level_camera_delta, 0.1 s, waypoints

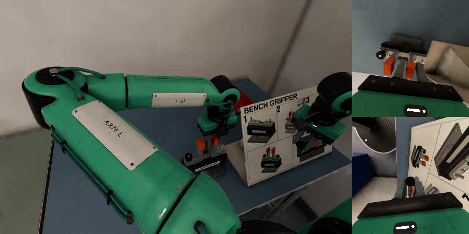R 390 463 349, 6 100 5, -58 0 81, 24. L 122 498 386, 1 100 -2, 94 0 35, 30. Base. Camera 648, -1 70 72, 100 2 0

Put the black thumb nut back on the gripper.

R500500499500500500476 L497459500 B500500500
